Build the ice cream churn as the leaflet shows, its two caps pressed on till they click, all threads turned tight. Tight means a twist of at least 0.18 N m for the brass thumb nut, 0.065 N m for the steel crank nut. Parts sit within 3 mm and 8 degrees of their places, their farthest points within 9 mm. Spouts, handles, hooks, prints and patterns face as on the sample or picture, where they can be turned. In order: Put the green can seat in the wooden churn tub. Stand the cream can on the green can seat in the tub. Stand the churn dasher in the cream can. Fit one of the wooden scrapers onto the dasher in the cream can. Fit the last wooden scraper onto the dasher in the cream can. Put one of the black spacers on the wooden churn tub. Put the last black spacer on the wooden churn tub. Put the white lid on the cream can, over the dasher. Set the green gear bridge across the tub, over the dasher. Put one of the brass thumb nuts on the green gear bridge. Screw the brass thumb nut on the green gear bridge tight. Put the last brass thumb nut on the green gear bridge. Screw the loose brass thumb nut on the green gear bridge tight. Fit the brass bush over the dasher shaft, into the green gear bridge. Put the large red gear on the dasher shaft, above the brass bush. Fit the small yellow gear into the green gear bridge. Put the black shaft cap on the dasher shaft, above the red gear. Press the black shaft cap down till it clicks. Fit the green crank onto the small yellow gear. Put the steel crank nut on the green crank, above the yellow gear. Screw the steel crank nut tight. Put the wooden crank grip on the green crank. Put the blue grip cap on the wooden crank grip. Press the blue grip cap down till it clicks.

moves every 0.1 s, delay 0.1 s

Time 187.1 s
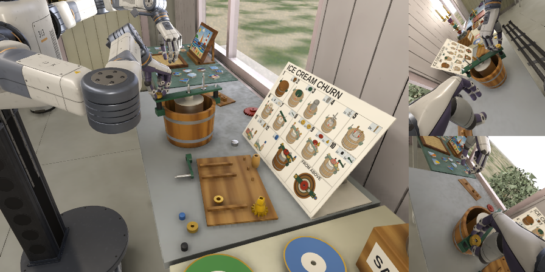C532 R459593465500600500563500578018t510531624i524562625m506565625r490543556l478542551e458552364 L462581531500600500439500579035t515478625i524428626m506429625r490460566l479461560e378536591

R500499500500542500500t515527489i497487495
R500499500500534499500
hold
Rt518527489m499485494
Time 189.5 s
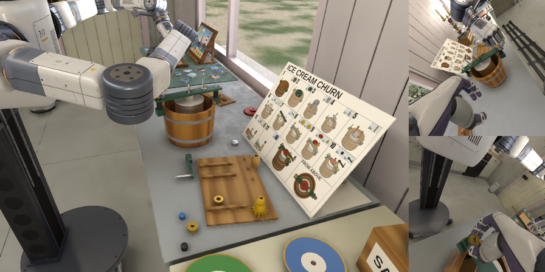C532 R460593465500600499425501566019t518530624i524565625m506563624r491540564l479539558e461554374 L462582531500600500439500579035t515478625i524428626m506429625r490460566l479461560e378536591

R498499499501555500500t500531487i498483494m500487494r500500497l501501497
R499499500501557500500t502527490i498486496m500488496
R499499501501545500500t507528489i497486496m499485495r500500497l501501498e491486476
R500498502501527500500t512530488m499483493r499500497l500500498
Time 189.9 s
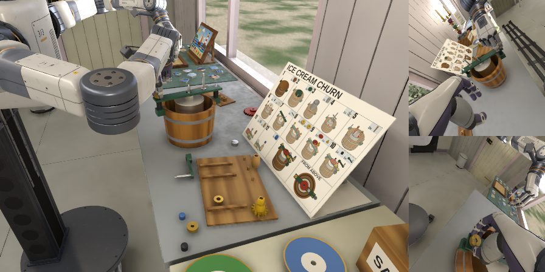C532 R459593465500600499483501598017t505532622i524561624m507565625r491540561l479540555e457550361 L462581531500600500439500579035t515478625i524428626m506429625r490460566l479461560e378536591

Rt516530488l500500498
Rt519530488r500501497l500500498
R503499500
Rt517525491i498492497m498486494
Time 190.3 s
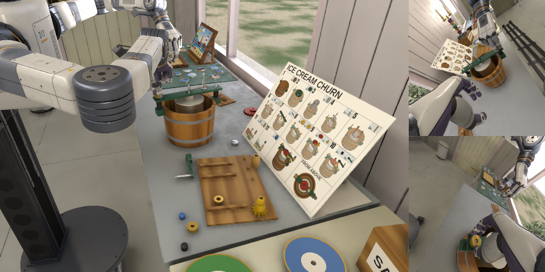C532 R459593465500600500491500600016t504532622i524560624m508565625r490541558l479540553e456549360 L462581531500600500439500579035t515478625i524428626m506429625r490460566l479461560e378536591

Rt507510498i499497499m499494498r500500501
R503499501499499500500t500499500i500501500m500501500r499499501l500500501
R504499501499487500500t500497500i500503500m500503500
R503499500499472500500t500496500i500505500m500505500
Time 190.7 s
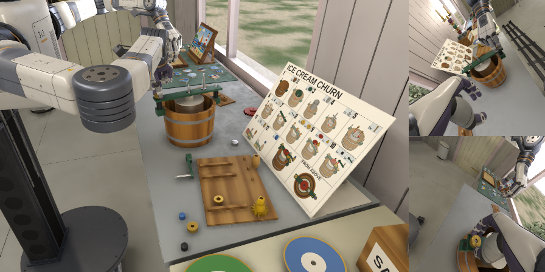C532 R459592465500600499486500599021t504529623i524563625m508567625r490540558l478540553e457549361 L462581531500600500439500579035t515478625i524428626m506429625r490460566l479461560e378536591

R502500500500461500500t505493501i500507500m500505500r500500503l501499502
R501500500500457500500t512504502i499503501m499495500r500500508l501499507
R500500501500457500500t510505502i499503501m499489500
R499499501500460500500l500500504e510503532
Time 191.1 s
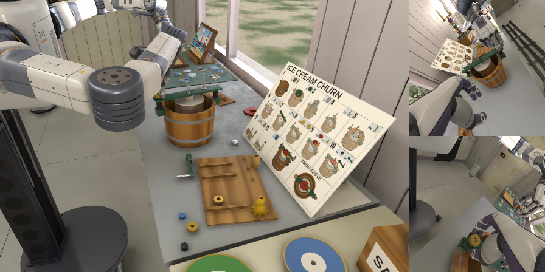C532 R460592465501600500438501579023t513529625i524569625m507565626r490540565l479539559e460553370 L462581531500600500439500579035t515478625i524428626m506429625r490460566l479461560e378536591

R499500500500472501500t502504499i500498500m499498499
R499501499500489501500t501516494i500492498m499495496r500500498l500500498
R499501498499518500500t500527489i499487496m500491494r500500497
R498500499499542499500t501535484i498484495m500485493r500500497l501500497e490493466
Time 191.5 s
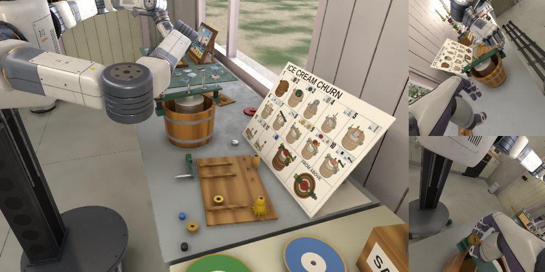C532 R460593465500600499425500566019t516531624i524566625m506563625r490540564l478539558e461553374 L462582531500600500439500579035t515478625i524428626m506429625r490460566l479461560e378536591

R498499499500556499500t502537483i497483495m500484493r500500497l501501497
R498499500501556499500t506536483m499483492r500500497
R500499501502544500500i498486495m499482492r500500497l501500498
R501499501501525500500t515535484m499481491r500500497l500500498
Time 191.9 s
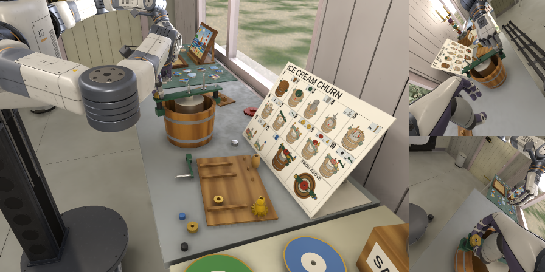C532 R459593465500600499483501599015t503533622i524561624m507565625r490540561l479540555e457550361 L462581531500600500439500579035t515478625i524428626m506429625r490460566l479461560e378536591

hold
R502498501t520534484i497491496m497480490r500501497l500500498
Rt521534483l500501498
Rt517527489i498493497m498484493
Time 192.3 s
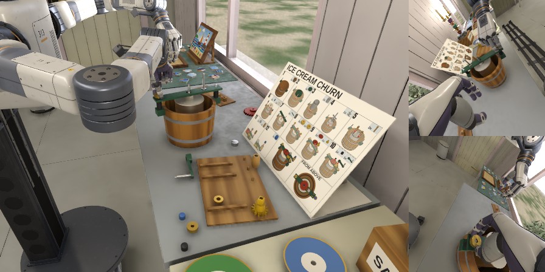C532 R459593465500600499491501600014t502534622i524561624m506565625r490541557l478540553e456549360 L462581531500600500439500579035t515478625i524428626m506429625r490460566l479461560e378536591

R503498501t506509498i500497499m500494498r500500501l500500501
R504498501500498500500t500499500i501500500m501501500
R503499501500485500500t500497500i500503500m501503500r500499501
R503499500500470500500t500496500i500505500m502505500
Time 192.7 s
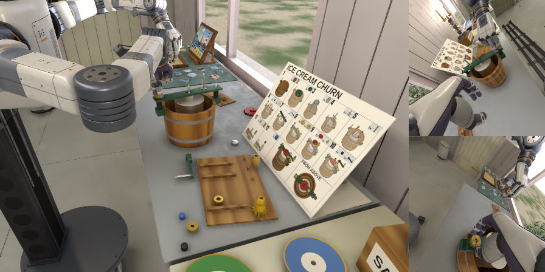C532 R459592465500600499489501599018t502532622i525562624m507566625r490540558l478540553e456549360 L462581531500600500439500579035t515478625i524428626m506429625r490460566l479461560e378536591

R502500500500460500500t507491501i500508501m500506500r500500503l501499502e509505522
R501500500500457500500t513503502i499505501m498494500r500500508l501499506
R500500501500458500500t512504502i499503501m498488500
R499499501500461500500t506504501i499501501m499491500
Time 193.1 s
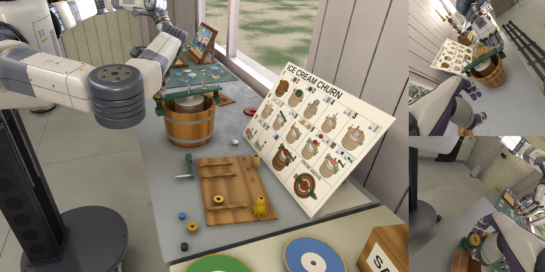C532 R460592465500600500437501578024t513529624i524570625m507565626r490540565l479539558e460552370 L462581531500600500439500579035t515478625i524428626m506429625r490460566l479461560e378536591

R499499500500474500500t503514496i499492499m499496497r500501500l500501500
R499500499500491500500t502530488i498484496m499491494r500500497l500500498
R499500498500519500500t503540480i497480493m499485491e496495485
R498500499500542500500t502537481r500500497l501500497
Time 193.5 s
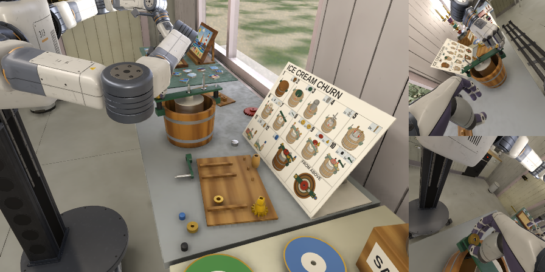C532 R460593465500600500425501567018t515532624i524566625m506564624r490540564l479539558e461553374 L462582531500600500439500579035t515478625i524428626m506429625r490460566l479461560e378536591

R498499500500556500500t503538481i497481493m500483492r500500497
R499499501500556500500t506531487i498485496m500485494r500500497l501501498
R500499502501553499500t510528489i498488497m499485494r500500497l500500498
R501499501501551499500t515531486i498488496m498483492r500500497l500500498
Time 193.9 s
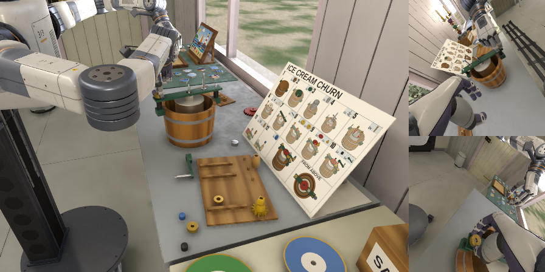C532 R459593465500600499479501598015t504534622i524562624m507565625r490540561l479540555e458550363 L462581531500600500439500579035t515478625i524428626m506429625r490460566l479461560e378536591

R502498501501543499500t519535484i497488496m498480491l500500498e496501492
R503498500501527500500t522536483i497489496m498479490r500501498l500501498
Rt525535483m498478489l500501498
Rt527535483r499501499
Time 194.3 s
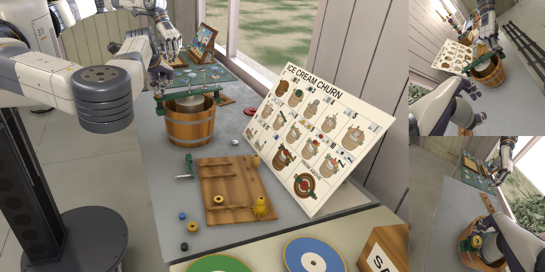C532 R459593465499600500524500597011t497536621i524558624m506566625r491540558l479540552e456549359 L462581531500600500439500579035t515478625i524428626m506429625r490460566l479461560e378535591

R503498499499502499500t528535482r499501499l500501499
hold
Rt529535482i497488495r500501499
Rt525530486i497489495m501482492
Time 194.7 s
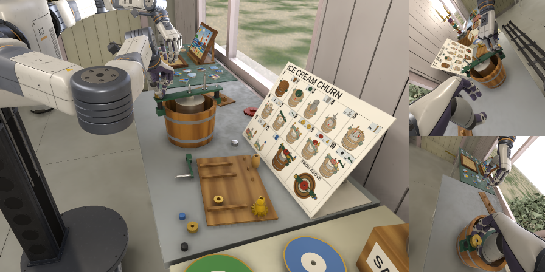C532 R460593465500600500525500597011t500537621i525560624m504564624r490542556l478542551e456549359 L462581531500600500439500579035t515478625i524428626m506429625r490460566l479461560e378535591

R502498500t511513497i498495498m501492497
R503498501499500499500t499499500i499500500m500501500
R503498500499487499500t499497500i500502500m500503500r500499500e501493501
R503499500499470500500t500496499i500505500m499505500
R503500500499456500500t507490501i500509500m500508500r500499504l500499503
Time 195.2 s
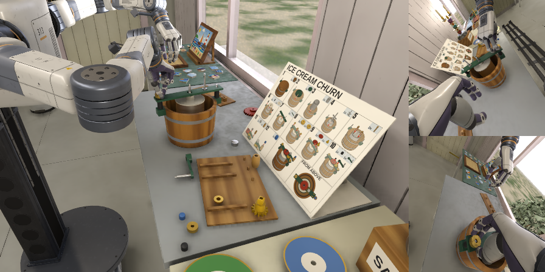C532 R460592465500600499509501600018t499533621i525564624m504568625r490541557l478542551e456548359 L462581531500600500439500579035t515478625i524428626m506429625r490460566l479461560e378535591

R501501500500449501500t512490503i499509501m502504501
R500500500500445501500t515501504i499497502m503493501r500500509l501498508
R499500500500443501500t510510502i499491501m502489500
R499500501500446500500t505508501i500488500m501488500
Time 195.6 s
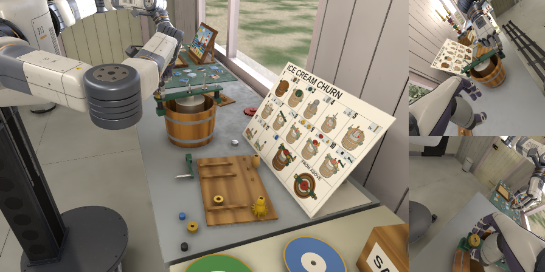C532 R461592465500600499443501582022t513529625i524566626m506565626r490540565l479539558e460551369 L462581531500600500439500579035t515478625i524428626m506429625r490460566l479461560e378535591

R499500501500464500500t502511497i499495498m500496498r499500500l500500501
R499501500500488500500t501527489i498489495m500491494r500500497l500500498e503499508
R499501499500522500500t501541479i497484492m499486491
R498500499500546500500t500540480i497482493m499485492r500500497l501500497
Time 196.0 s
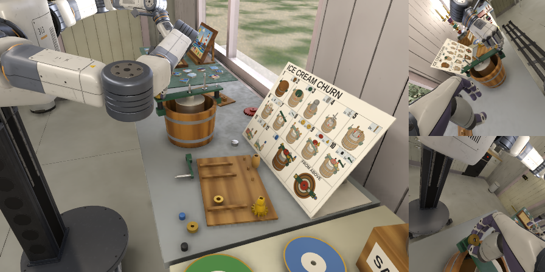C532 R461593465500600499427501569018t517531624i524564625m506563624r490541564l479539558e461552374 L462582531500600500439500579035t515478625i524428626m506429625r490460566l479461560e378535591

R498499500501556500500t501540480i497481493m500483492r500500497e486490458
R498499501501556499500t505538481m500481492r500500497l501501498
R500499503501541499500t511538481m500480491r500500497l500500498
R501499503501521500500
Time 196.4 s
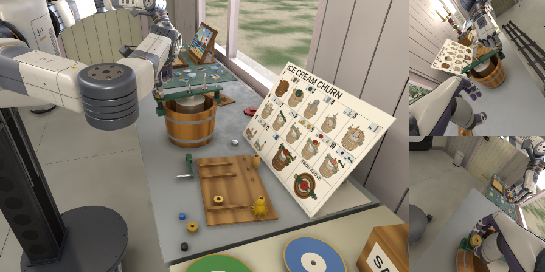C532 R460593465500600499480501598015t504533622i525560624m506566625r490540561l479540555e458549363 L462581531500600500439500579035t515478625i524428626m506429625r490460566l479461560e378535591

R503498502501507500500t519537482i496488495m499478490r500501497l500500498
Rt520538481l500501498
hold
Rt515526490i497491496m499485494
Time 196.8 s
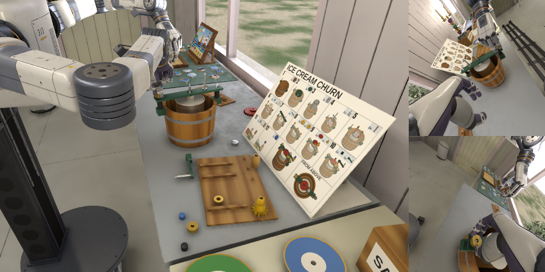C532 R459593465499600500491500600015t503534622i525560624m506566625r490541558l479540553e457548360 L462581531500600500439500579035t515478625i524428626m506429625r490460566l479461560e378535591

R504499501t504506499i499497499m500496499r500500501l500499501
R504499501500496499500t500498500i500501500m501501500
R504499501500482499500t500497500i501503500m500503500
R503499500499468499500t501492500i500506500m500507500l500500501
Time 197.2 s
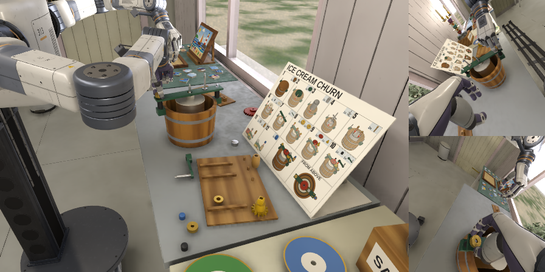C532 R460592465500600500487500599019t503531623i526562625m507567625r490541559l478539554e457548361 L462581531500600500439500579035t515478625i524428626m506429625r490460566l479461560e378535591

R502500500500459500500t507491501i500508500m499507500r500499503l500500502
R501500500500457500500t513504502i498502501m499491500r500499507l501500506e510505527
R500500501500458501500t510510502i498502501
R500499501500463500500t506511501i498501501m500488500
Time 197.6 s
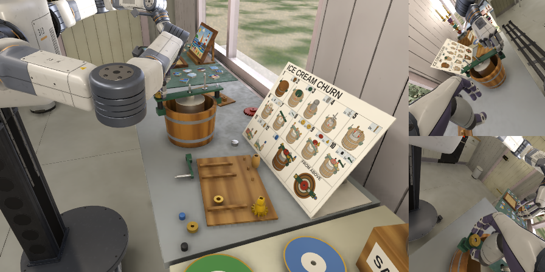C532 R461592466500600500435501576023t513529625i524568625m506566626r490540565l479539559e461551371 L462581531500600500439500579035t515478625i524428626m506429625r490460566l479461560e378535591

R499500500500477500500t502503499i499498500m500497499
R499501499500497500500t501520492i499490497m500491495r500500499l500500499
R499501499499526500500t501534484i498482494m499485491r500500497l500500497
R499500499500547500500t502541479i498481493m499480490e489492464
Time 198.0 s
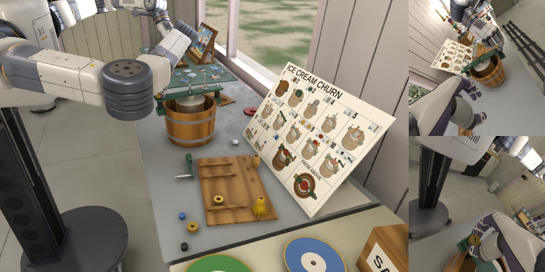C532 R461593466500600499428501569019t515531624i524564624m506565625r490540564l479539558e461552374 L462582531500600500439500579035t515478625i524428626m506429625r490460566l479461560e378535591

R498499499500557500500t503539481i498484495r500500497l501500497
R499499501501555499500t506530487i497488496m500483493r500500497
R500499502501538500500t511532486i497489496m500480491l501501498
R502498502501520500500t516535483i497489496m499478490r500500497l500500498
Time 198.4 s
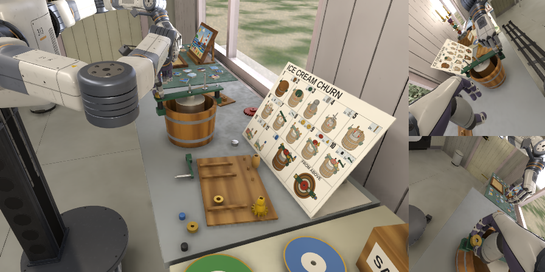C532 R459593465500600499486501599016t503533622i524561624m507566626r490540561l479540555e457547361 L462581531500600500439500579035t515478625i524428626m506429625r490460566l479461560e378535591

Rt519537482i497488496m498477489l500500498
Rt520537481i497488495r500501497l500500498
Rt521537481l500501498
R501499500500507499500t521537481i496487495
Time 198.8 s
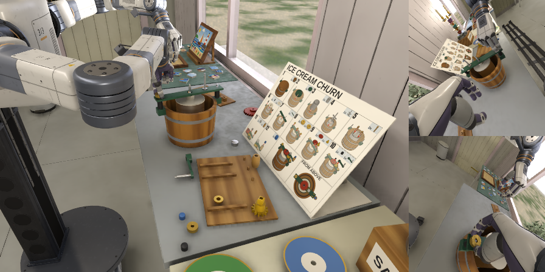C532 R460593466499600500491500600015t504533622i525561624m511565625r491541558l479540553e457547361 L462581531500600500439500579035t515478625i524428626m506429625r490460566l479461560e378535591

R501499500499523499500t521538481m494477488r499501499l500501499
R500499500499539499500t522538480m493476488l500501499e499505498
R501499500500535499500
R502498500501521500500t527538480m493475487r500501499e499513500
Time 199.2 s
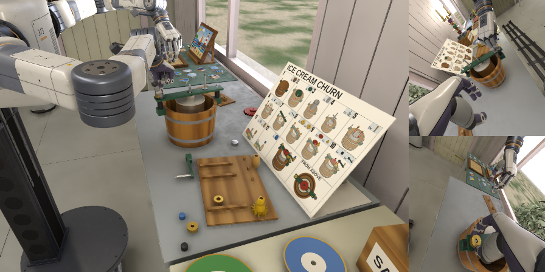C532 R459593466500600500526500597012t499535621i524559623m512565625r490542557l478541551e456549360 L462582531500600500439500579035t515478625i524428626m506429625r490460566l479461560e378536591

hold
hold
Rt527538479m500478488r500501499
Ri497483493m502484492
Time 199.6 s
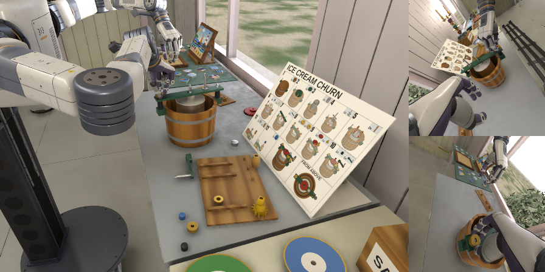C532 R461593466500600500531500595014t506534622i524564625m506561624r490542556l478542551e456550360 L462582531500600500439500579035t515478625i524428626m506429625r490460566l479461560e378535591

Rm499483491
Rt517535480i496478491m496485491
Rt511530484i495474490m500499500
hold
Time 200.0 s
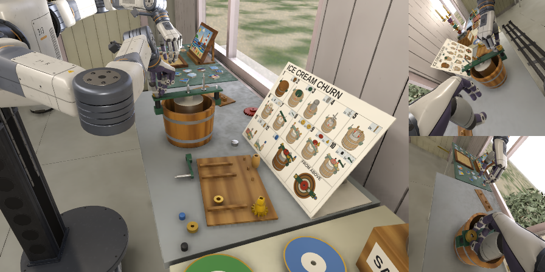C532 R461593465500600500532500595004t518539622i523570625m505545615r490543556l478542551e456550360 L462581531500600500439500579035t515478625i524428626m506429625r490460566l479461560e378535591

R498498501t509525487i497477492
Rt504511496i500491498m500499499
Rt500499500i502501500m500498498
Rt501498500i501503500m500501498
Rt501496500i500505500m499504500
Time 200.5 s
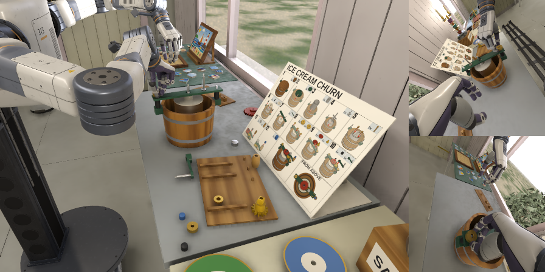C532 R461592466500600500532500595006t517537623i523570626m505546616r490543556l478542551e456550360 L462581531500600500439500579035t515478625i524428626m506429625r490460566l479461560e378535591

Rt500487501i500509500m500516506r500499504l500500502
Rt499484501i500506500m500519508r500499503l500499503
Rt499488501i500499500m501517507r500498507l501497504
Rt499496501i500494500m501511504r500499504l501498505
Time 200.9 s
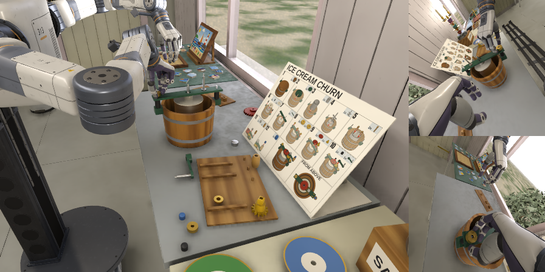C532 R460592466500600500532500595033t516523624i524579626m505563622r490542559l478541553e456550360 L462581531500600500439500579035t515478625i524428626m506429625r490460566l479461560e378535591

Rl500500503
Rt499499501i500499500m501505501r500500502l500500503
Rt499499500m500504500r500500502
Rm500503500r500500502
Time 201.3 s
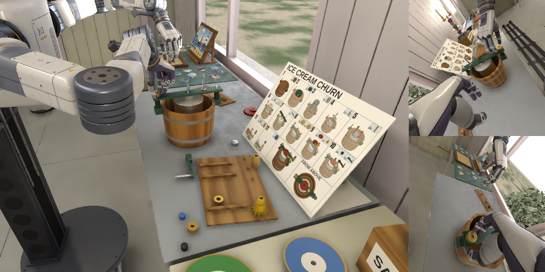C532 R460592466500600500532500595038t515520625i524573626m506572625r490541563l478539558e456550360 L462581531500600500439500579035t515478625i524428626m506429625r490460566l479461560e378535591

Rr500500502l500500501
hold
R500494500500499500500
R500486500500496500500
R500483500500488500500
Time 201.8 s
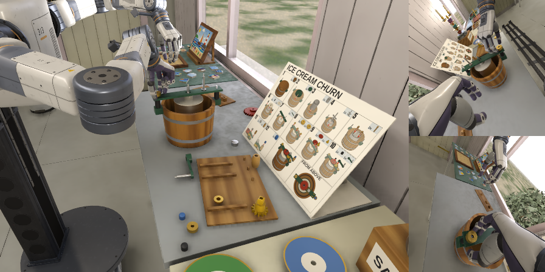C532 R460591466500600500531500595040t515520624i524574626m506574625r490541566l478539559e456549360 L462581531500600500439500579035t515478625i524428626m506429625r490460566l479461560e378535591

R500487500500479500500
R500491500500471500500
R499492501500466500500
R499491502500462500500
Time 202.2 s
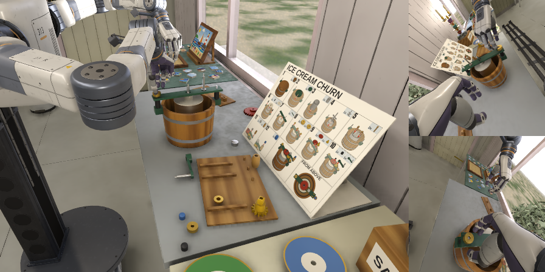C532 R460586466500600500503500600040t515520624i524574626m506574625r490541566l478539559e457548361 L462581531500600500439500579035t515478625i524428626m506429625r490460566l479461560e378535591

R498491502500461500500
R497492503500460500500
R496495503500461500500
R497500503500462500500e510502530
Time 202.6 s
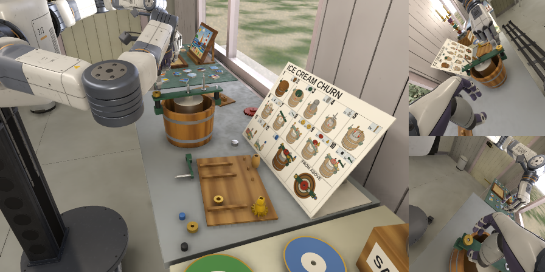C532 R459583466500600500455500589040t515520624i524574626m506574625r490541566l478539559e460550369 L462581531500600500439500579035t515478625i524428626m506429625r490460566l479461560e378535591

R498504502500466500500
R499508501500473500500
R499511501500483500500
R500509500500491500500
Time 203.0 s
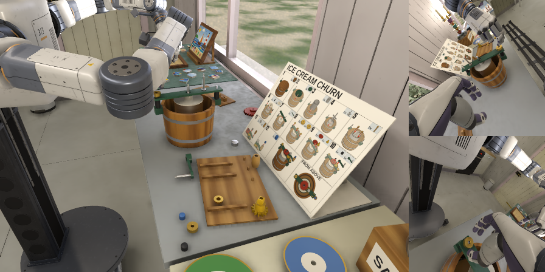C532 R458584467500600500425500566040t515520624i524574626m506574625r490541566l478539559e462551376 L462581531500600500439500579035t515478625i524428626m506429625r490460566l479461560e378535591

hold
hold
hold
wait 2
R500501500
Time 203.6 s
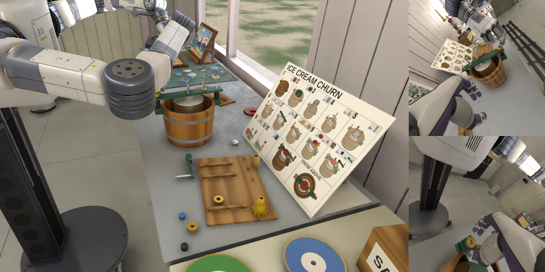C532 R458586467500600500420500559040t515520624i524574626m506574625r490541566l478539559e462552378 L462581531500600500439500579035t515478625i524428626m506429625r490460566l479461560e378535591

hold
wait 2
R500503500500501500500
R500507500500502500500
R500514500
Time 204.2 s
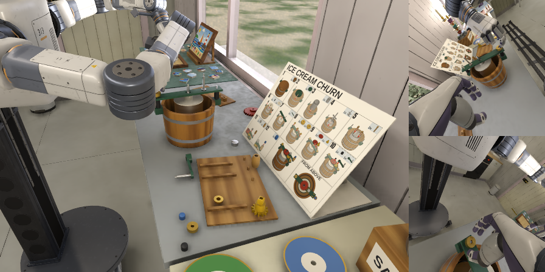C532 R458587467500600500420500560040t515520624i524574626m506574625r490541566l478539559e462553378 L462581531500600500439500579035t515478625i524428626m506429625r490460566l479461560e378535591

R500517500
R500514500
hold
hold
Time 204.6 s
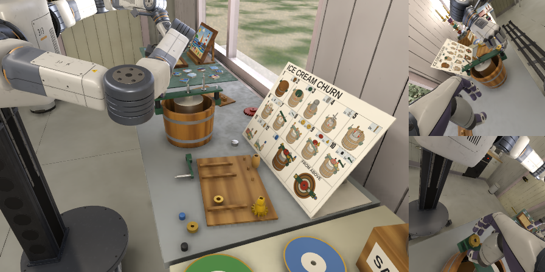C532 R458592467500600500421500561040t515520624i524574626m506574625r490541566l478539559e462556378 L462581531500600500439500579035t515478625i524428626m506429625r490460566l479461560e378535591

hold
Rt500506500i500493500m500494500
Rt500512500i500487500m500488500
Rt500512500i500487500m500488500
Rt500511500i500493500m500489500
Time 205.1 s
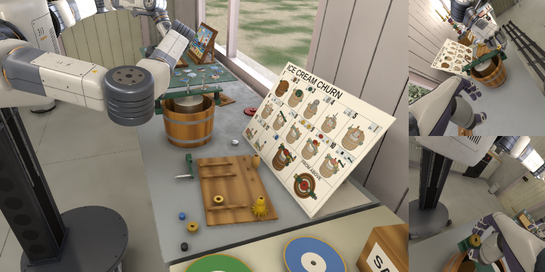C532 R458592467500600500421500561024t515528625i524566626m506567626r490541566l478539559e462556378 L462581531500600500439500579035t515478625i524428626m506429625r490460566l479461560e378535591

Rt501507498i499495498m500496498
R501501500t503522491i498488495m499490494r500500497l501501498
Rt505535483i497482492m499484490
Rt505535483i497481492m499483491r500500497l501501497
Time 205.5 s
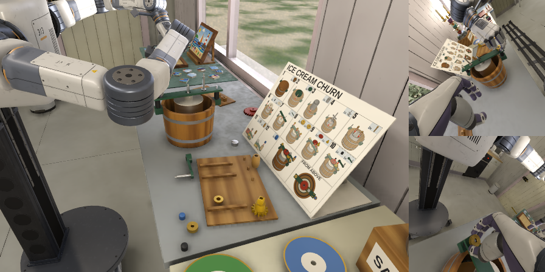C532 R458592467500600500421500561020t515530624i524564626m506565626r490541565l478539559e462556378 L462581531500600500439500579035t515478625i524428626m506429625r490460566l479461560e378535591

R500500500500504500500t505536483i496479492m500481492r500500497
R500499500500523500500l500500498
R500500500500544500500r500500497l500500498e490494464
R500500500500556499500m498481491l500500498
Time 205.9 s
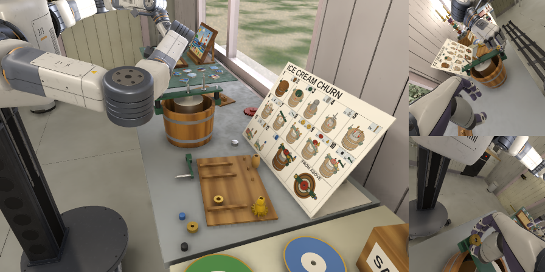C532 R458593467500600500432500573018t512531624i525563625m508565625r490541561l479540555e460555372 L462581531500600500439500579035t515478625i524428626m506429625r490460566l479461560e378535591

R500500500501556499500t511536483m497480490r500501497l500501498
R501499501501543500500
R504499501501524500500t518535483i497485494m498477489r499501498l500501498
Rt520535483i498488495m499476489r499501498l500501498
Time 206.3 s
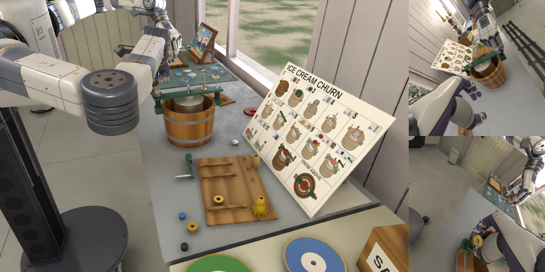C532 R457593467500600500487500599015t504532622i523557624m506567626r490542558l478541553e457552362 L462581531500600500439500579035t515478625i524428626m506429625r490460566l479461560e378535591

hold
Rt522536483r500501499
Rt522535483m496475488
Rt516526490i497491497m497481492
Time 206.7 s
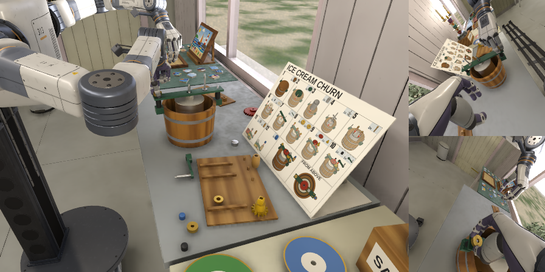C532 R457593468500600501490499600015t506533623i525557624m509567626r490543556l478542551e457552362 L462581531500600500439500579035t515478625i524428626m506429625r490460566l479461560e378535591

Rt504508498i499498499m501494498
Rt497498500i500500499m508502501
Rt497496500i499502500m504503500
Rt498493500i500505500m503504500r500499501l500500501
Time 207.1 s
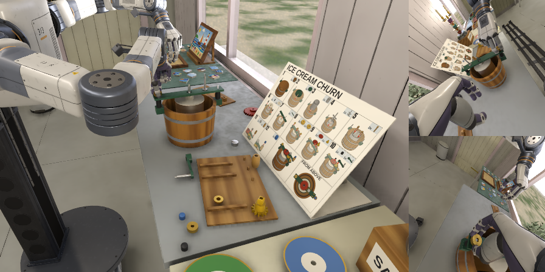C532 R458592467500600500491500600019t507531623i526560625m507570627r490543556l478542551e457552362 L462581531500600500439500579035t515478625i524428626m506429625r490460566l479461560e378535591

R501500500t504491500i499510500m500505498r500499502l500500503
Rt507494501i498511500m498504498r500498506l501498505
Rt507497501m498499499l501496504
Rt505500501i499502500m499496500l501498504
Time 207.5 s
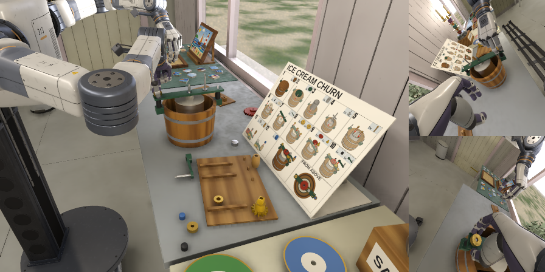C532 R458592467500600500491500600035t511523623i524571625m507575625r490541560l478541555e457552362 L462581531500600500439500579035t515478625i524428626m506429625r490460566l479461560e378535591

Ri500499501r500500502l501499503
Rr500500502
Ri500499500r500500502l500500502
Rm499499500r500500502
Rt501498500i500501500m499501500r500500502
